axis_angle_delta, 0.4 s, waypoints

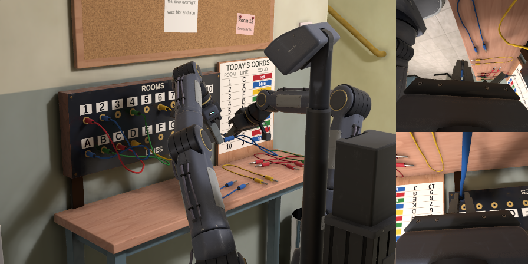R 567 -369 157, 76 0 -65, 0 100 0, 12. L 447 -186 201, -17 -41 -89, 93 -38 -1, 5. Base. Camera -698 1010 630, 70 -68 -24, -70 -72 0

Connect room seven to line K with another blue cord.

right position: -0.1 0.0 0.1; rotation: -0.26 -0.29 0.92 0.6; gripper: 0.0
left position: 0.0 0.2 -0.1; gripper: 0.0
base: 0.0 0.0 0.0
